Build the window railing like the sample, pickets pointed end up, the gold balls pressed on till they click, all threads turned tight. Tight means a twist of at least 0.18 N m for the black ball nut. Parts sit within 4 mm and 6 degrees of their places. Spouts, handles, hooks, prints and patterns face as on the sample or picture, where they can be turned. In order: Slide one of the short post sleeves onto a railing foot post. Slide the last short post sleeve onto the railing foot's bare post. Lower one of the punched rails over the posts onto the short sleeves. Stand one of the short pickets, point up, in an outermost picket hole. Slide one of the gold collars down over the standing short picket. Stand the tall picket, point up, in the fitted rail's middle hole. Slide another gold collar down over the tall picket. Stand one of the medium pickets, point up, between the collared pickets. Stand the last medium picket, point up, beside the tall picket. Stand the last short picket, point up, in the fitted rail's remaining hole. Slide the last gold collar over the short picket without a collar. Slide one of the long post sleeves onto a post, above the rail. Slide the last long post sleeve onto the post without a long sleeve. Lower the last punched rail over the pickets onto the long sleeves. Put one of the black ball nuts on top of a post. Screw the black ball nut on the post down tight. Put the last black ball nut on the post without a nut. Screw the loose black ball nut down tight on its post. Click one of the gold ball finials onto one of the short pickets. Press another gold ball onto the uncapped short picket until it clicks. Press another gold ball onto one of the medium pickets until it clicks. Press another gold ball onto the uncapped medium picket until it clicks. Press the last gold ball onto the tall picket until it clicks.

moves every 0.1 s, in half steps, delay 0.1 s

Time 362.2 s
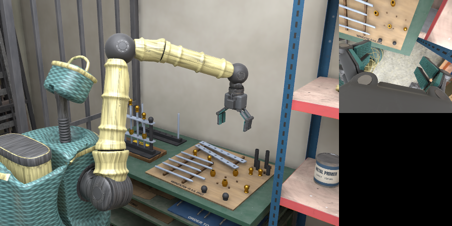C519 R572638611500600500578500437112e457552589

hold
R500496500
R500490500e500490500
R498480501e500480500
R498472501e500470500
R498464501e500464500
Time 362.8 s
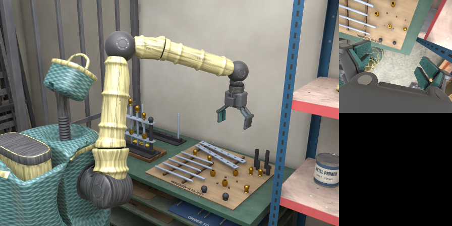C519 R572635611500600500578500437112e456550589

R500456500e500458500
R500448500e498456499
R500446500e497456497
R498454501e499458498
R498460501e500460500
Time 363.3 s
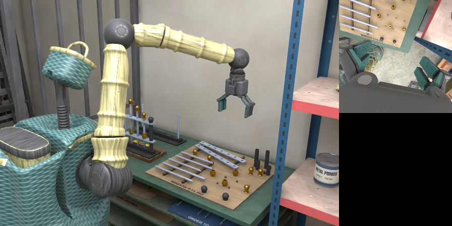C519 R572621611500600500578500437112e456537588

R500464500e501460502
R500462500e500460500
R498458501e499460498
R498458501e500460500
R500460500e501460502
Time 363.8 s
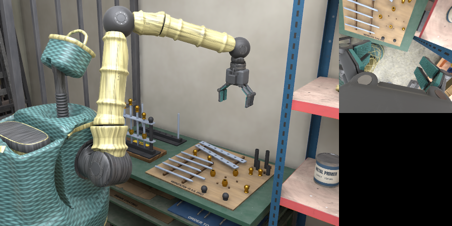C519 R572610611500600500578500437112e456526588

R500460500e500460500
R500462500e500460500
R498458501e500458500
R498456501e500458500
R498460501e500458500
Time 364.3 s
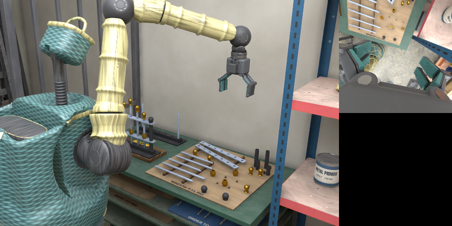C519 R572600611500600500578500437112e456517588

R500460500e500458500
R500458500e500458500
R500456500e500458500
R498458501e500458500
R498460501e500458500
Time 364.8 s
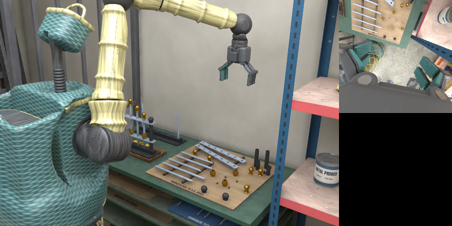C519 R572588611500600500578500437112e456505588

R500458500e500458500
R500458500e500458500
R500462500e501460502
R498472501e501462504
R498480501e501472502
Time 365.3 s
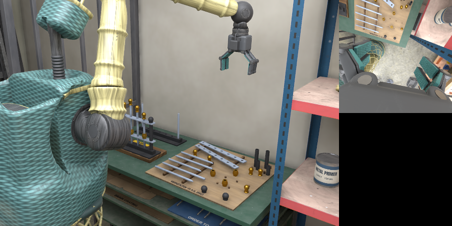C519 R572577611500600500578500437112e456494588

Re500486500
R500496500
hold
hold
hold
Re503496489
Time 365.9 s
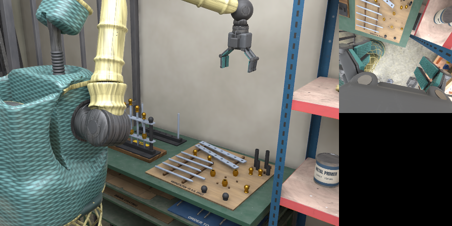C519 R572576611500600500578500437112e457490589

Re509488472
Re509488472
hold
hold
hold
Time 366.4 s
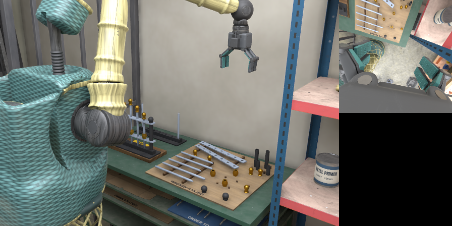C519 R572576611500600500578500437112e458488584

B500500501
B500500507
B500500516
B500500526
R497500505 B500500536
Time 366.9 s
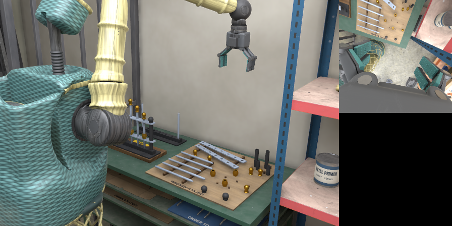C519 R569576619500600501580501440112e457488587

R497500505 B500500545
B500500553
R498498501 B500500560
R497498503 B500500567
B500500572
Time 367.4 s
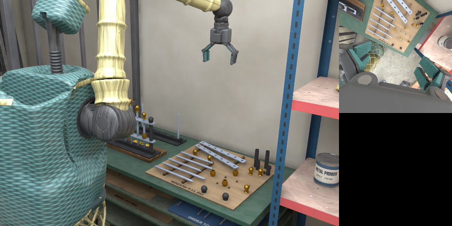C519 R553576655499600500591501458112e450488600

B500500575
B500500578
B500500580
B500500580
B500500578
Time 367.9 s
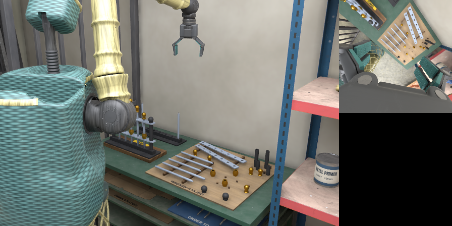C519 R518576697500600500599500487112e435488614

B500500576
B500500572
B500500567
B500500561
B500500554
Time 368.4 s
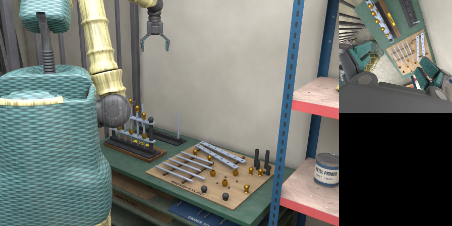C519 R477576725500600500599500514112e420488623

R501500498 B500500545
B500500536
B500500527
R504498499 B500500518
R504498499
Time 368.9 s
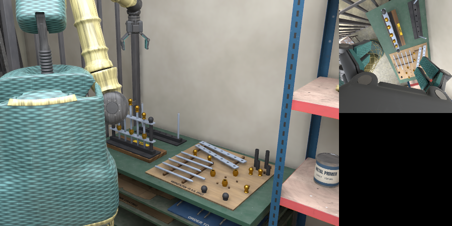C519 R456576733500600500596500526112e412488625

B506500501
B518500499
B531500500
B542500500
B550500500
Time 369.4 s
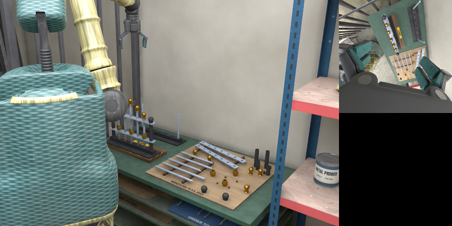C519 R452576745499600500596500527112e408488637

B555500500
B557500500
B556500500
B551500500
R499500498 B543500500
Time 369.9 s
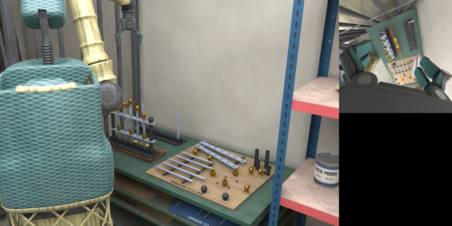C519 R445576775500600500596500527112e401488666

B532500500
B519500500
B507500499
B501500493
B499500484
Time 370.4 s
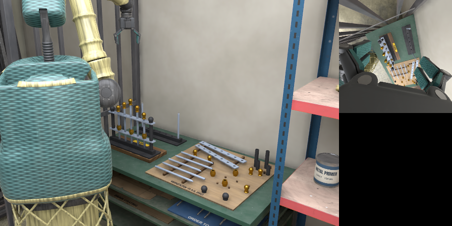C519 R444576783500600500597500526112e399488675

B499500474
R502502501 B500500465
R504500499 B500500457
B499500449
B499500441
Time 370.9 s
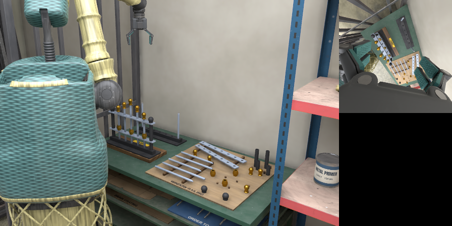C519 R468576772500600500599500512112e408488671

R501498498 B500500435
B500500430
B500500426
R499500498 B500500422
B500500420
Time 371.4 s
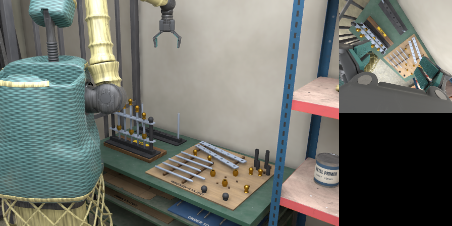C519 R505576747499600500599501488112e421488664

B500500419
B500500420
B500500421
R498498499 B500500424
B500500427
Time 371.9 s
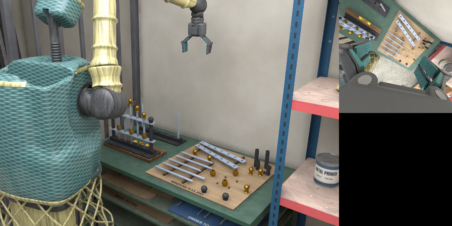C519 R543576698499600500590501456112e438488647

B500500432
B500500438
B500500445
R497500503 B500500452
B500500460
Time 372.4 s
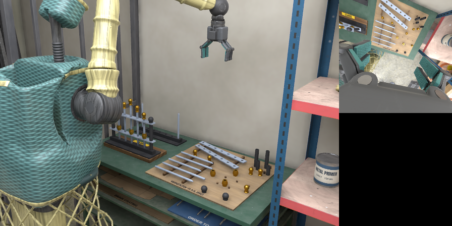C519 R559576659500600501577501437112e445488633

R499498504 B500500469
B500500478
R499500504 B500500487
R497500505
hold
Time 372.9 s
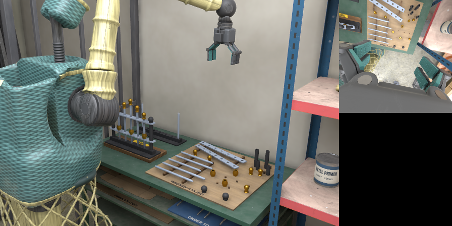C519 R562576647500600501572501431112e447488629

hold
hold
R499500498
hold
hold
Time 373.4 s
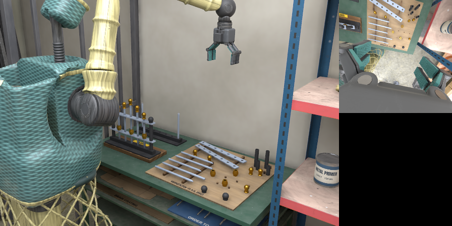C519 R562576647500600500573500431112e446488629

R505510503
R513526502
R526550505502502499500
R540570507501502498500
R546582509503502497500e560518520
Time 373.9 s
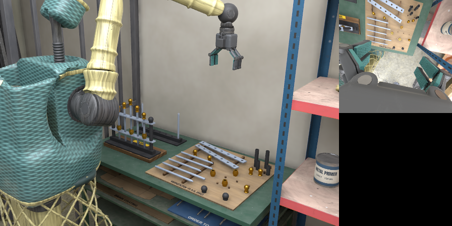C519 R567586648500600501572501431112e454490630

R548590509503504497500
R550594508503504495500
R553594510505504494500
R552594508505504494500
R551594510504504493500e569532515
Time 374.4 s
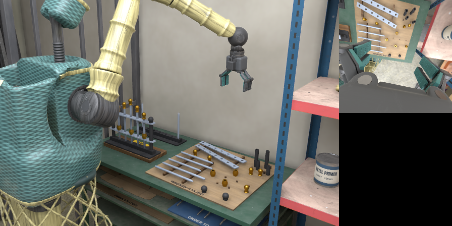C519 R581611650503600504569501428112e474496634

R551592510506506492500e568534514
R551592510508506491500e571534507
R551594510509506489500
R553594510509508487460
R553594510512510484460
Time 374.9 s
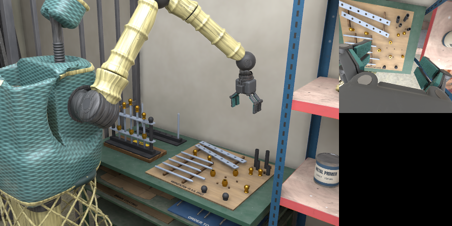C519 R594635653510599510565501424112e490504636

R551592510515510481460
R551592510517512479460
R551594510518514476471
R551594510517512474500
R551592510516512475500
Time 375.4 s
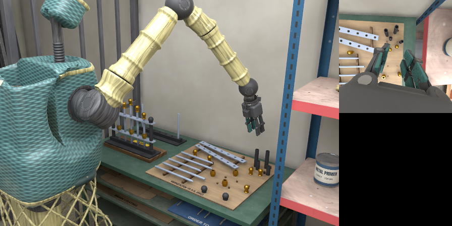C519 R610663656532592522556501417040e517517623

R551592510516514475500
R549590511516516475500
R548588509515516473500
R546584509515516473500e594608402
R540572509512514476500e574602426
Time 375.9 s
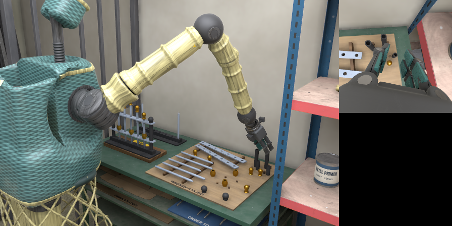C519 R624688658555579526543500410040e544541599

R532556510509512481500e557590446
R521536507508508485500e537564462
R511520503505504490500e522542477
R505508503
R501500504501500498500
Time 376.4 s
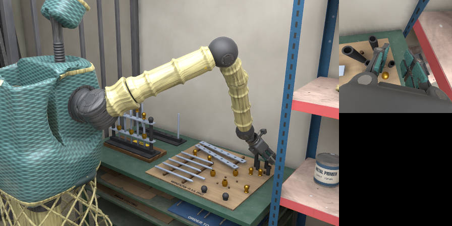C519 R630698659565571526536500407040e552556592

R499498502
hold
hold
hold
hold
R497498503
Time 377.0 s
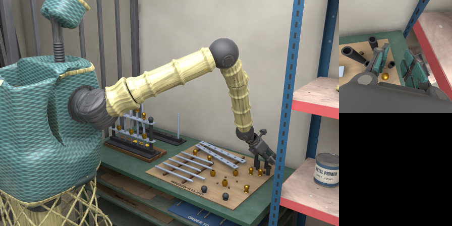C519 R630698659566571526536500407040e553556591

hold
R498498501
hold
hold
R499512498
R499524498
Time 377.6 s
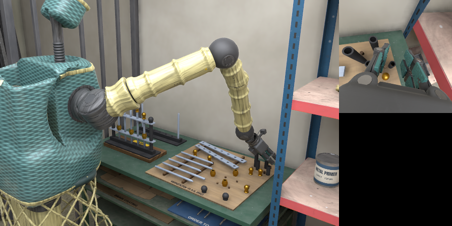C519 R630698659566571526536500407040e553557591

R499538498
R500544500
R499538498
R500522500502500499500
R498508501
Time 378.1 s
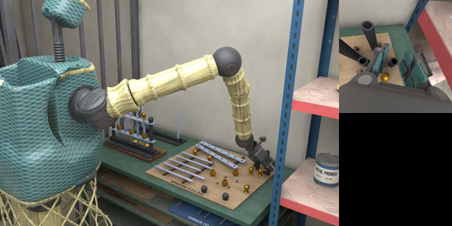C519 R630708659566571526536501407040e556565591

hold
hold
R498500501500500500460
hold
R498498501
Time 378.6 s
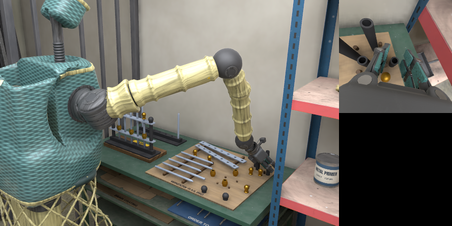C519 R630709659566570526536501407021e557566591

hold
hold
hold
R498486501
R498472501
R496464501
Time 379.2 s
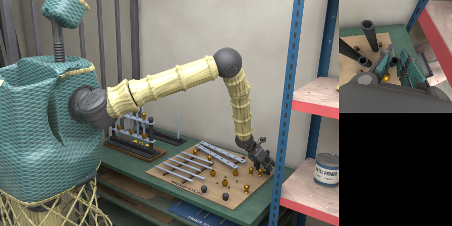C519 R630707659566571526536501407019e556565591

R492460500
R479450500e481456493
R464440504500498500500e476446488
R446430514500494500500e469436492
R432426524498492501500e464430498
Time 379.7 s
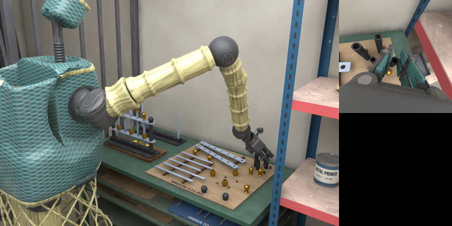C519 R624694659565570528538501407019e552554589

R423430535498490501500e462432505
R419438542500488500500
R418446549500486500500
R420452554500484500500
R419460559500484500500
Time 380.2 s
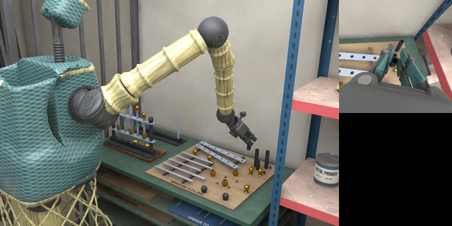C519 R603677670562570534548501412019e542537590

R416464564500484500500e472466527
R417468566500482500500e475472530
R418472568500482500500e476476532
R418478570500482500500e477480536
R421480571500480500500e480484537
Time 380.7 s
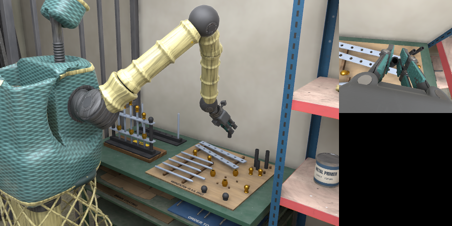C519 R578667690556570544562500422019e533526600

R419482571501480502500e480486539
R421486573501480502500e481488541
R421488573500480500500e481492543
R422490575500478500500
R422490575500478500500
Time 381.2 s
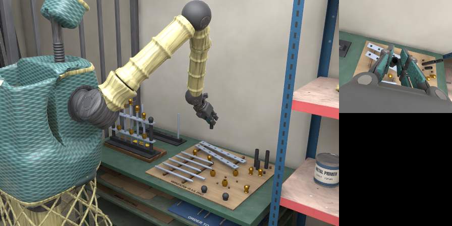C519 R559664708547570553575500433019e528523610

R422490575500478500500
R420492577501478502500
R422496577501478502500e486506546
R424496576502478499500e488510543
R426494576502478499500e484508544
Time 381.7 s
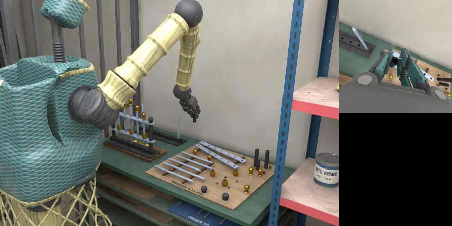C519 R536662732534570562588500452019e521523628

R424496576501476502500
R422496577501476502500
R423496579500476500500
R425494578500476500500
R425494578500474500500
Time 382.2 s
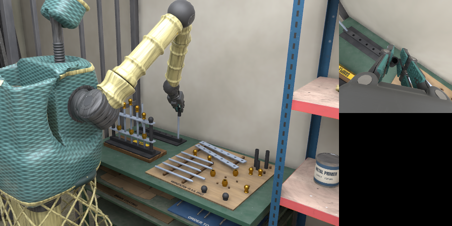C519 R515661753519571568596500472019e513524643

R424494576502474499500
R426494576502474501500e489522541
R426494576501474502500e487522541
R425492578500474500500e482522545
R425490578502476499500e478522546
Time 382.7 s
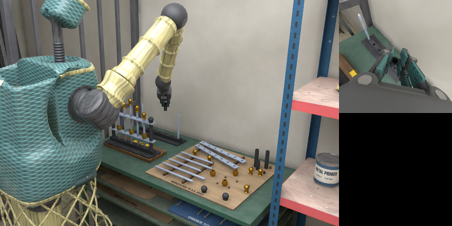C519 R494659775502571571600500496019e506529656

R425492578502476501500e474522547
R424492576501474502500e474526547
R429492577500476500500
R429492577502476499500
R429494577502478499500
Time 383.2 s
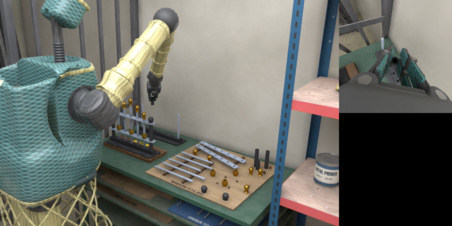C519 R476658794488571570599500517019e499533667

R434496573501480502500
R445500562501482502500
R458500550502486499500
R472500531502492499500
R484498517500496500500
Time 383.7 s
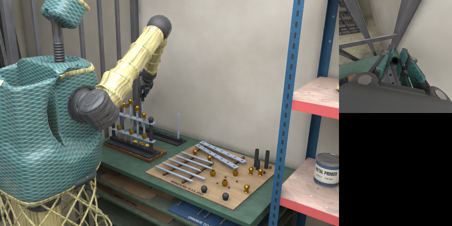C519 R460657812476571567594500534019e490543680

R492498509
hold
hold
hold
hold
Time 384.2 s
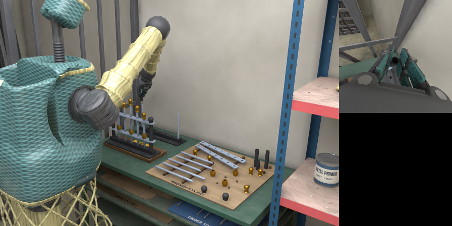C519 R459657813475571566594501534019e489543681

hold
hold
R501500498
hold
R502498499
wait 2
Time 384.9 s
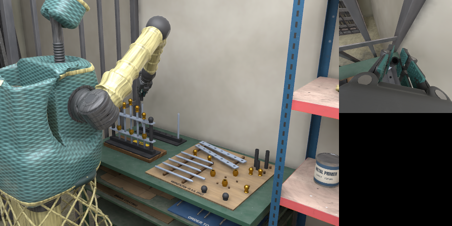C519 R460657813475571566594501534019e490543681

R502508499502500499500
R504514499
R502520499
R500524500
R498528501
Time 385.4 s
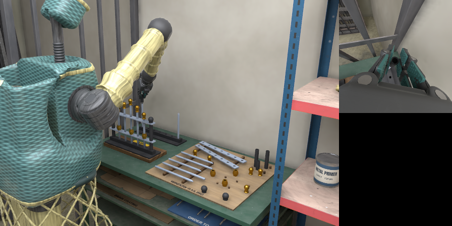C519 R460661813475570567594500534019e492546681

R500534500
R499550498
R500562500
R500568500
R500570500
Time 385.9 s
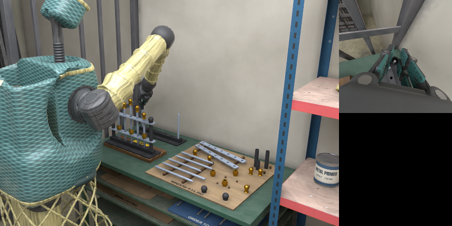C519 R460674813476570567594500534019e495554685

R500570500
R498568499
R499568498
R500566500
R500556500
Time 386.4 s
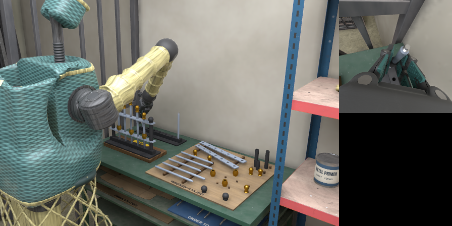C519 R461693813476570567594500534019e499570689

R499544498
R499530498
R498518499
R500506500
hold
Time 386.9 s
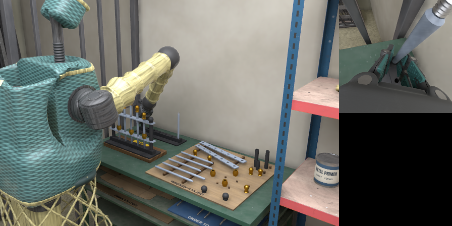C519 R461703813476570567594500534019e501580691

hold
hold
R498500501500500500513
hold
hold
hold
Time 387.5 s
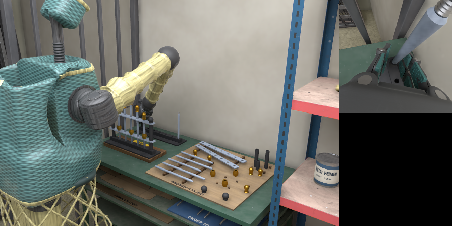C519 R460703813476570567594500534032e501580691

R502496493
R506488484
R511474472
R518458455
R520454448
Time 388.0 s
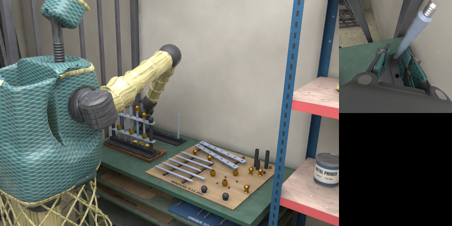C519 R462699809476570567594500534032e503577689

R517458451
R519472457
R530488458
R541500447496500499500
R557502429
